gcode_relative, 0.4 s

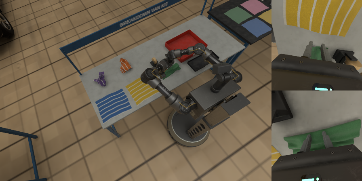R 590 12 27, 1 0 -100, 1 -100 0, 37. L 512 182 84, 14 0 -99, 99 2 14, 28. Base. Camera -134 696 1407, 43 -15 -89, -48 -87 -9

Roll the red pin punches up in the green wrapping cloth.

T1 G91 G1 X-14.1 Y0.1 Z-0.1
